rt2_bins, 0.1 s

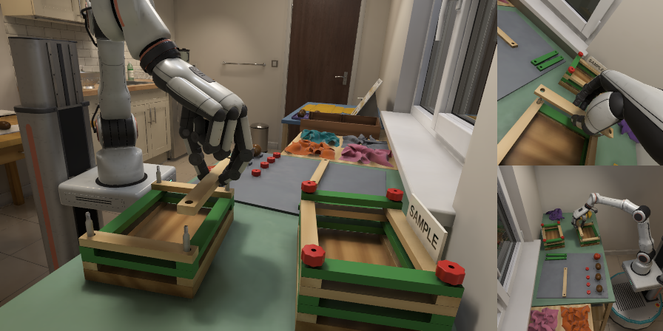R 533 -414 158, 1 0 -100, 100 1 1, 20, tips 21 45 176, 33 86 178, 9 86 178, -14 61 80, -31 59 72. Base. Camera 689 -908 347, -18 93 -32, 98 20 4

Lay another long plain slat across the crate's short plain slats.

0 127 126 127 128 128 128 246 128 128 128 128 128 128 128 128 128 128 128 128 128 128 128 128 128 128
